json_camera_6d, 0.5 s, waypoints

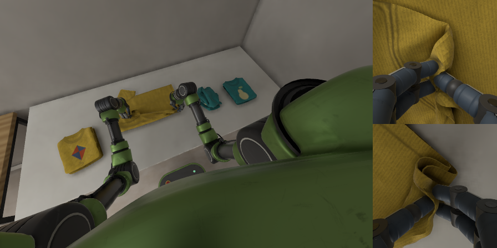R -59 -107 861, 0 43 90, 93 33 -16, 0, tips 0 -9 144, 12 6 145, -12 7 147. L -387 -60 836, 0 43 90, -3 -90 43, 0, tips 0 7 144, 12 -5 146, -12 -5 145. Base. Camera 764, 0 -43 -90
{"right": {"position": [-0.059, -0.107, 0.861], "rotation": [0.364, -0.842, 0.399, 0.931, 0.329, -0.156], "gripper": 0.000, "thumb": [0.000, -0.009, 0.144], "index": [0.012, 0.006, 0.145], "middle": [-0.012, 0.007, 0.147]}, "left": {"position": [-0.387, -0.060, 0.836], "rotation": [-1.000, 0.025, -0.010, -0.027, -0.903, 0.428], "gripper": 0.000, "thumb": [0.000, 0.007, 0.144], "index": [0.012, -0.005, 0.146], "middle": [-0.012, -0.005, 0.145]}, "base": [0.000, 0.000, 0.000]}

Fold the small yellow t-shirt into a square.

{"right": {"position": [-0.067, -0.111, 0.858], "rotation": [0.371, -0.841, 0.393, 0.929, 0.335, -0.160], "gripper": 0.037, "thumb": [0.000, -0.028, 0.146], "index": [0.012, 0.027, 0.147], "middle": [-0.012, 0.026, 0.147]}, "left": {"position": [-0.387, -0.069, 0.836], "rotation": [-1.000, 0.019, -0.007, -0.020, -0.901, 0.433], "gripper": 0.037, "thumb": [0.000, 0.027, 0.146], "index": [0.012, -0.027, 0.147], "middle": [-0.012, -0.027, 0.147]}, "base": [0.000, -0.001, 0.000]}
